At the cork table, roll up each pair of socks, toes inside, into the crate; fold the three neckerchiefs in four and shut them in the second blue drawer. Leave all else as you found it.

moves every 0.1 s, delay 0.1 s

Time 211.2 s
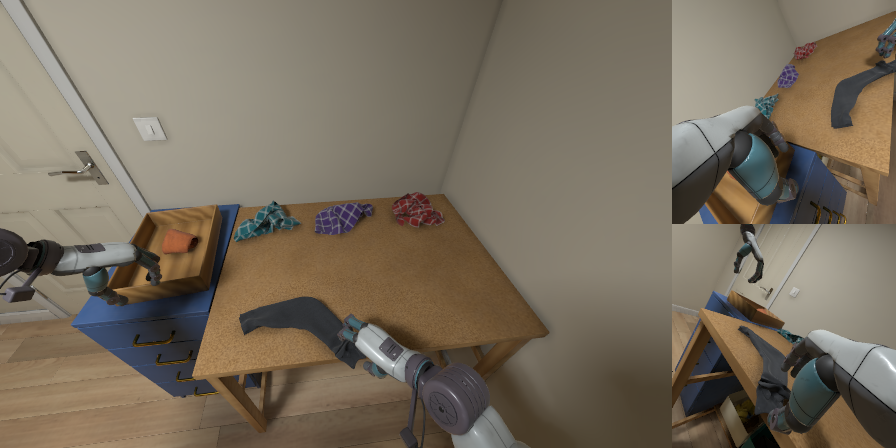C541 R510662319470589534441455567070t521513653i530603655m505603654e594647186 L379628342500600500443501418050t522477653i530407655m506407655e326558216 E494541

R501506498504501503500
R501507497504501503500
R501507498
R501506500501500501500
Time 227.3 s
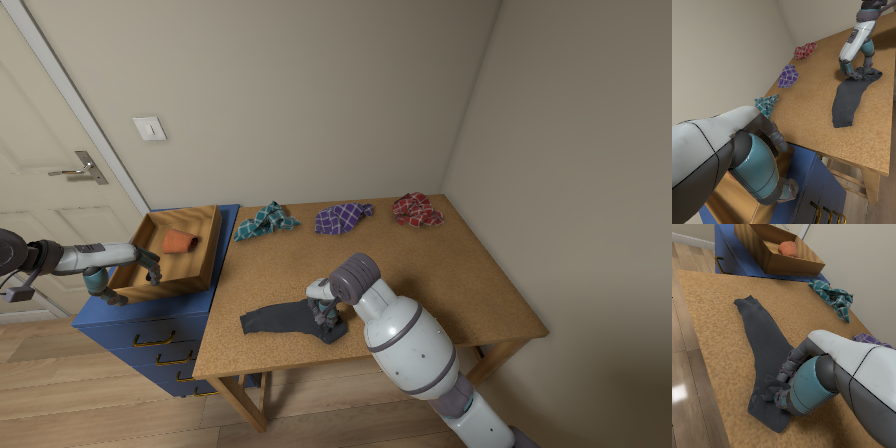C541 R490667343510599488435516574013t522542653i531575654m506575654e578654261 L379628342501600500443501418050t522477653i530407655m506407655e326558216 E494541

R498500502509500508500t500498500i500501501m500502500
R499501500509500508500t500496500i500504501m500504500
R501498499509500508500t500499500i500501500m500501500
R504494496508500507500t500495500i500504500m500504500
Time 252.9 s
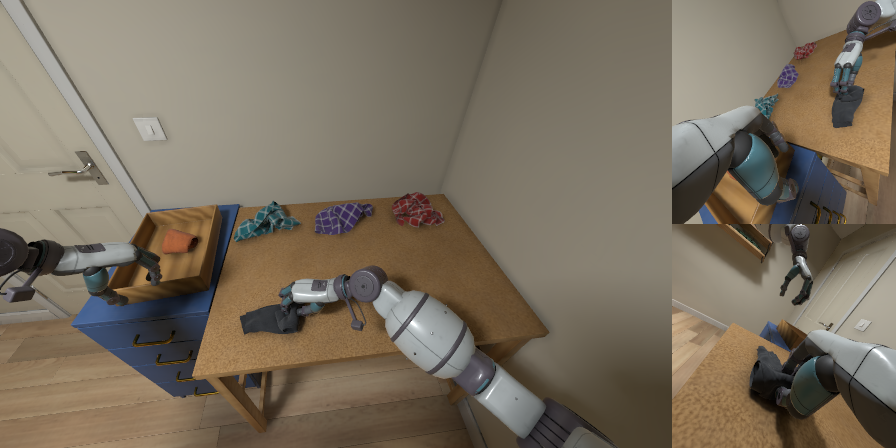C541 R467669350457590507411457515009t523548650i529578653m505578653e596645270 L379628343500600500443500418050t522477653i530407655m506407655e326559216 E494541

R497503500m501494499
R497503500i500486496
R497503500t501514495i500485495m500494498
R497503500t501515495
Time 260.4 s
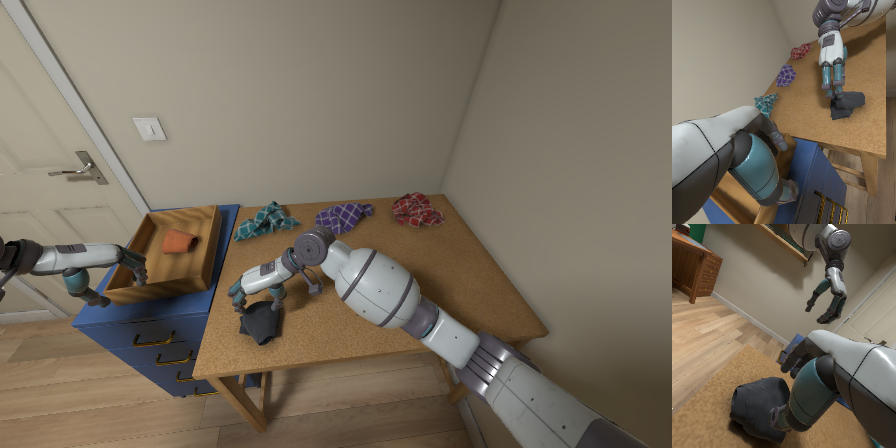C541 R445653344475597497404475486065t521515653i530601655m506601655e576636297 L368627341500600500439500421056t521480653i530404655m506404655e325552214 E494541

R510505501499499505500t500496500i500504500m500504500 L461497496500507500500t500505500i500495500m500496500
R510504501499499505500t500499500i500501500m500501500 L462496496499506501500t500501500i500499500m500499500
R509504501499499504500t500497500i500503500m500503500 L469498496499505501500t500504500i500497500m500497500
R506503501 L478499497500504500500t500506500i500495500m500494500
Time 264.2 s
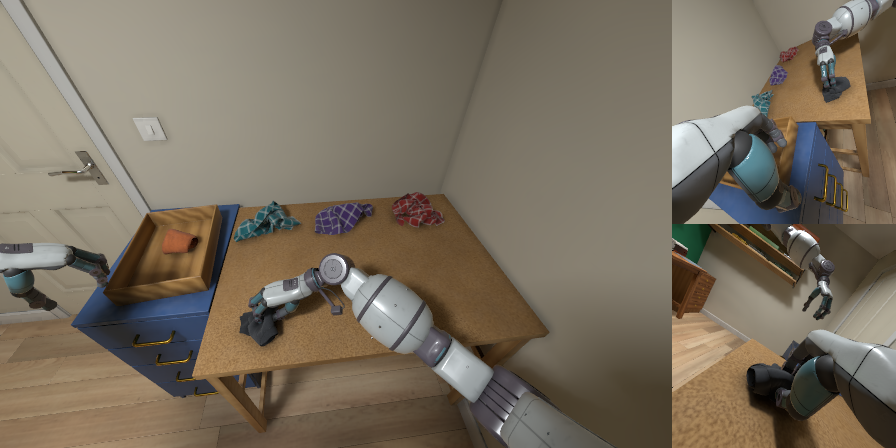C541 R449669345457590494411456486012t523547650i530579653m506580653e580644284 L346625339499600500428499430074t521489653i530395655m506395655e325549214 E494541

R497503499i499487496
R496503499t501514496i499486496m500493498
R496503499m500493498
R496503500t501514495i500485496m500493498
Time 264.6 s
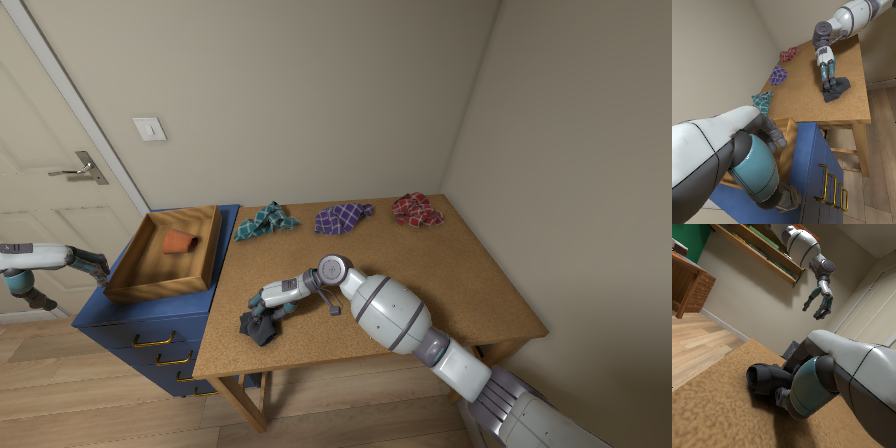C541 R448669345457590494411456486011t523547650i529578654m506579654e579644284 L346625339499600500428499430074t521489653i530395655m506395655e325549214 E494541

R496504500t501515495m500492498
Ri500485495
Rt501516494i500485495
Ri500484495m500492497
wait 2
Rt501517494
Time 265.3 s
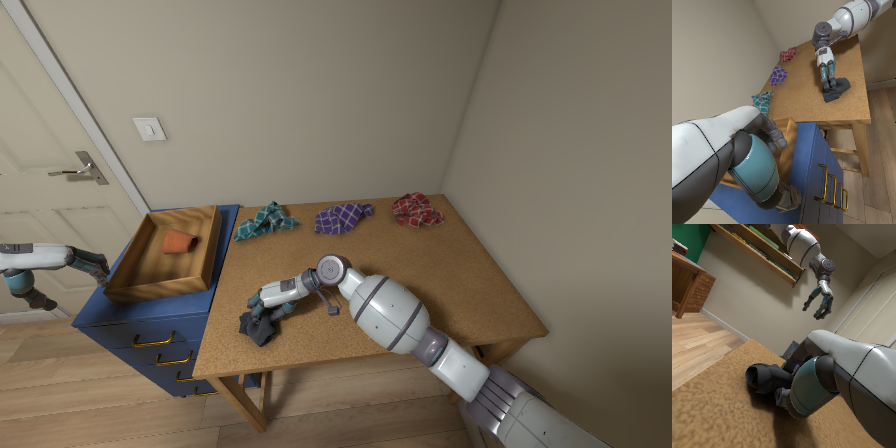C541 R447669345457590494411456486010t523547651i530577654m505578654e578644284 L346625339499600500428499430074t521489653i530395655m506395655e325549214 E494541

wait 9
R497500499500499496500
R496496499501499491500
R493491499502499487500
R492489499502499485500
R491488498503499484500m501492497
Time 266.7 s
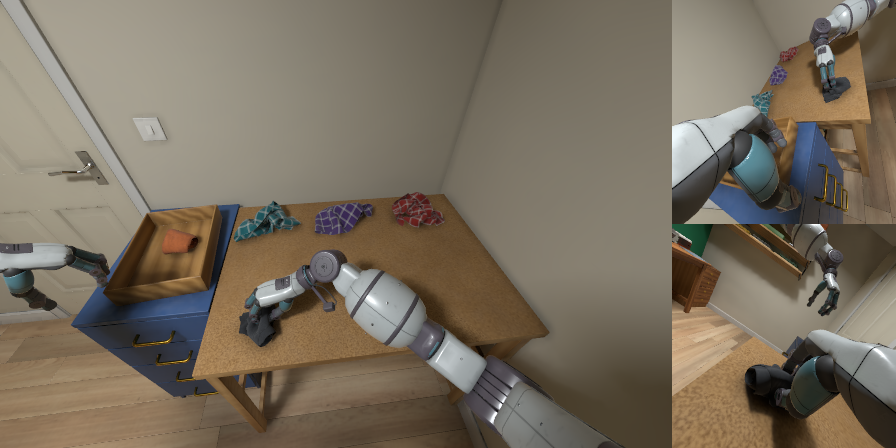C541 R447667344466594494407466485010t523546651i530577654m505577654e577641289 L346625339499600500428499430074t521489653i530395655m506395655e325549214 E494541

R491489498503499483500
R490491498503499483500t501519493i499485495
R489492499503499484500i499485495
R488494499503499484500
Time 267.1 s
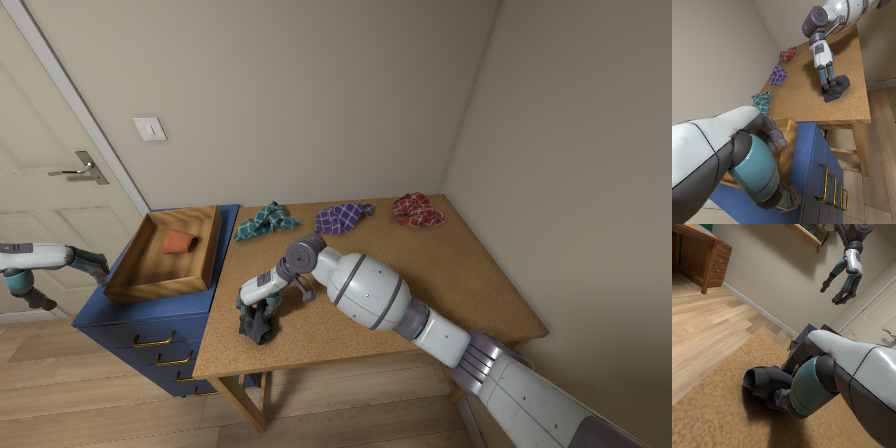C541 R444663344489599498402489483010t523545651i530576654m506576654e571635300 L346625339499600500428499430074t521489653i530395655m506395655e325549214 E494541

R486495498503499483500
R485496497503499483500i500485495
R484497497503499483500
R484499498503499484500m500493498
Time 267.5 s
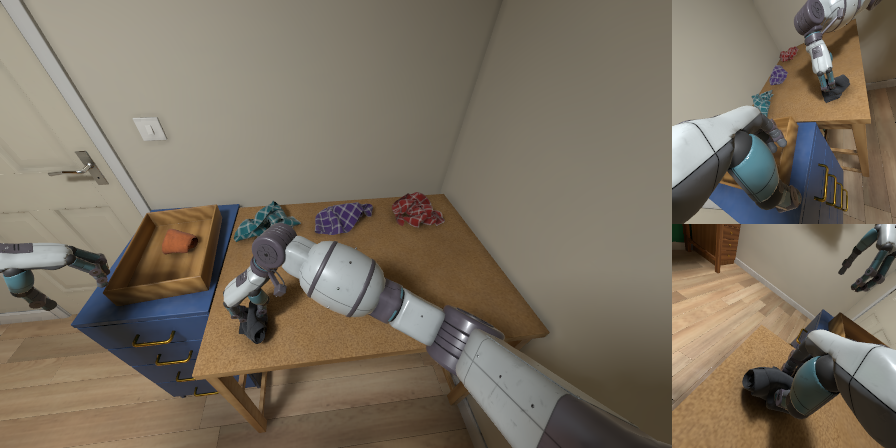C541 R440661343512599502402512482010t523545652i530575654m506576653e560628310 L346625339499600500428499430074t521489653i530395655m506395655e325549214 E494541

R484500498503499484500t501521493
R484503497503499484500
R483506497504499483500m500493497
R483509497504499483500t502523492i499485495
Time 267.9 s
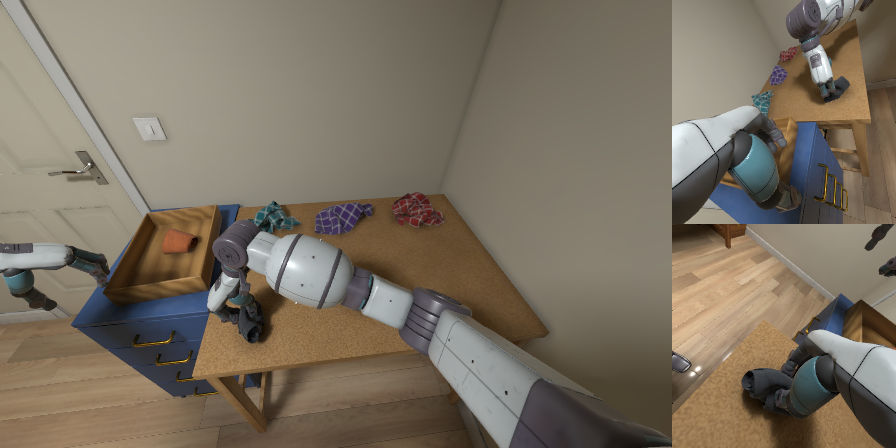C541 R434661343534594506408535482010t523544652i530574654m506575654e545621317 L346625339499600500428499430074t521489653i530395655m506395655e325549214 E494541

R483510497503499484500m500493497
R486508498503499487500e467484506
R490507498502499491500m501493498e478485506
Re490490505
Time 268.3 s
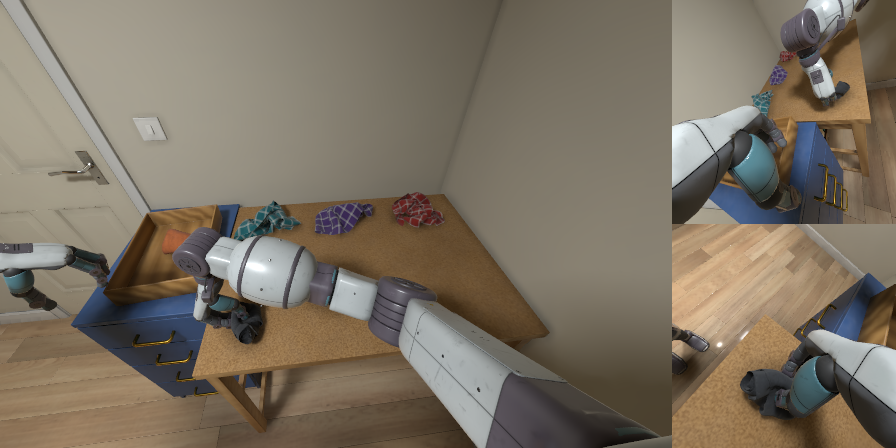C541 R429665342554583510418555483010t523543653i530573654m505574653e529615320 L346626339499600500428499430074t521489653i530395655m506395655e325549214 E494541

Rm501493498
Rt502524491i500485495
R500500500
hold
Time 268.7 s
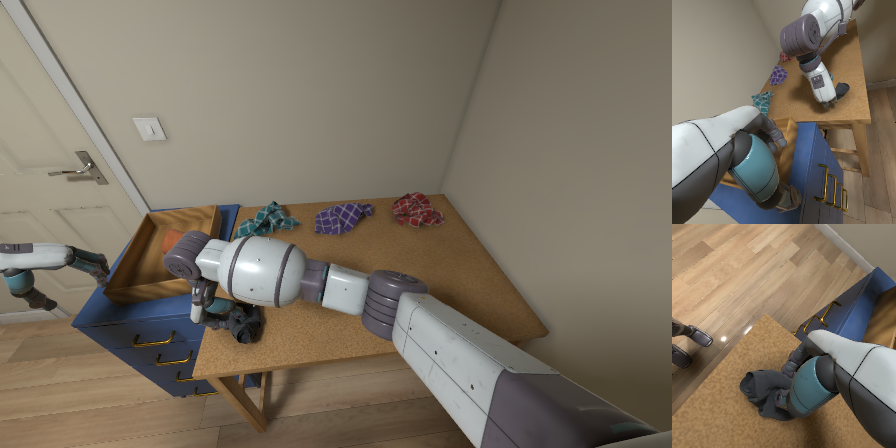C541 R428665342557581511420558483010t523543653i530573654m506574653e526612321 L346625339499600500428499430074t521489653i530395655m506395655e325549214 E494541

hold
R499500500500500502500t501523492i499486495e504498502
R498499500499500506500t501522492i499487495e510498504
R498498501499500509500t500517495i499491497m500495499
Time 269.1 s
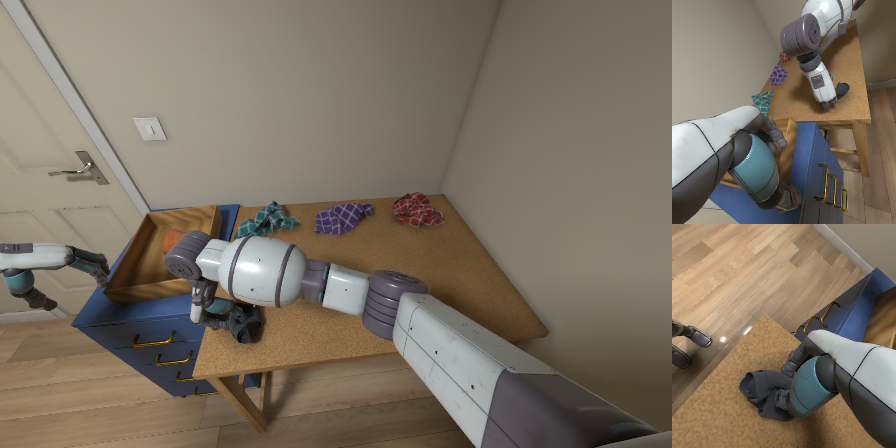C541 R428665341556582512420557483010t523543653i530573654m506574654e527612321 L346626339499600500428499430074t521489653i530395655m506395655e325549214 E494541

R498499500498500511500t499506498i500498499m500499500
R497498499497499513500t499495500i500506500m500505500
R497499500497499513500t499498500i500502500m500502500
R496499500497500513500t499495500i500504500m500505500
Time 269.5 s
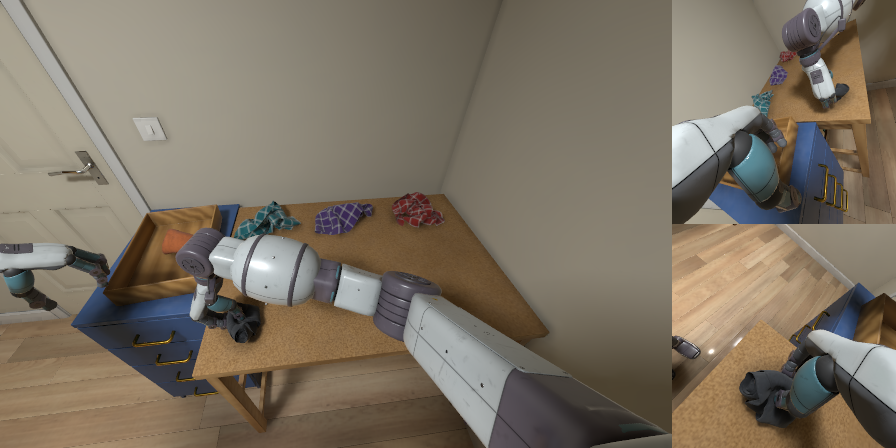C541 R426665341543590510412544481014t522541653i530575654m506575654e533615321 L346625339499600500428499430074t521489653i530395655m506395655e325549214 E494541

R497500500497500512500
R496500499497500513500t499493500i500506501m500507500
R497501499498500513500t500497500i500503501m500501500
R497500499498500513500t500494500i500504500m500503500
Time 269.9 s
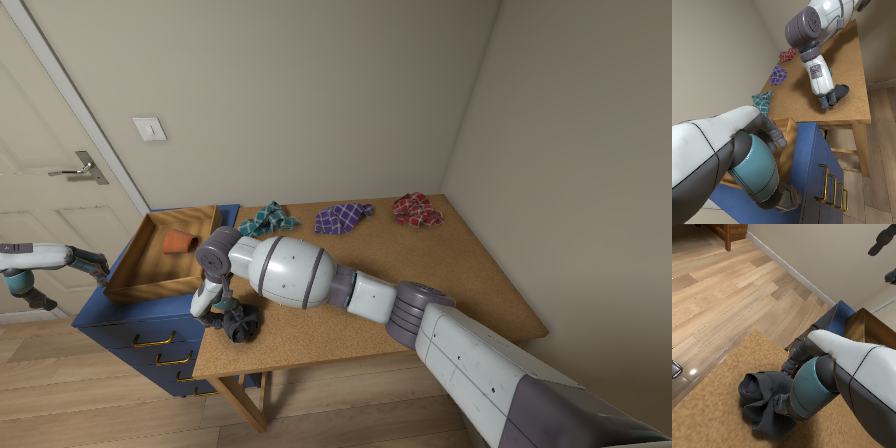C541 R424665341527596506406527479025t521535653i530580654m506581654e540620318 L346626339499600500428499430074t521489653i530395655m506395655e325549214 E494541

R498500499497500512500t500497500i500501500m500501500
R500500500497500512500t500494500i500504500m500504500
R501499500497501512500t500497500i500501500m500501500
R502496501498502509500t501495500i500504500m500504500
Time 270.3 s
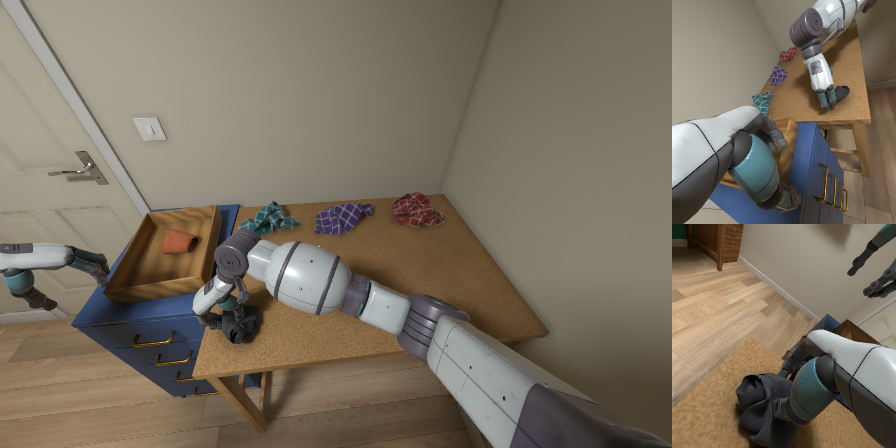C541 R422665341510600502403510479034t521529653i530584655m506584655e547625314 L346626339499600500428499430074t521489653i530395655m506395655e325549214 E494541

R502492500499502505500t501498500i500501500m500501500
R503486500500503503500t501495499i500505500m500505500
R505482501499503503500t501499500i500502500m500502500
R508476502499503503500t500498500i500505500m500505500
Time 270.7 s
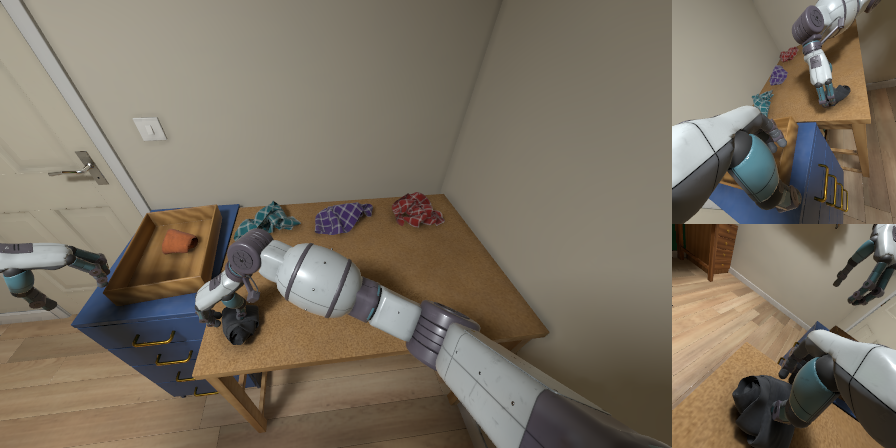C541 R422661341500600501402500482041t521525653i530587655m506587655e551627311 L346625339499600500428499430074t521489653i530395655m506395655e325549214 E494541

R509473502499503503500t500501501i500502500m500502500
R507477501500503503500t500497500i500505500m500505500
R505484501t500494500i500507500m500507500
R503492501t500491500i500510500m500510500
